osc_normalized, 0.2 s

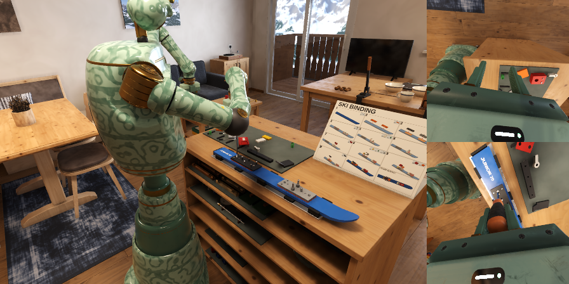R 383 61 211, 1 1 -100, 96 29 1, 29. L 210 522 184, 0 -1 -100, 94 34 0, 50. Base. Camera 141 -987 653, 11 89 -44, 99 -15 -4

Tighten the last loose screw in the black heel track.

[-0.003, 0.000, -0.036, 0.000, 0.000, 0.000, 0.62, 0.000, 0.000, 0.000, 0.000, 0.000, 0.000, 0.09, 0.000, 0.000, 0.000]
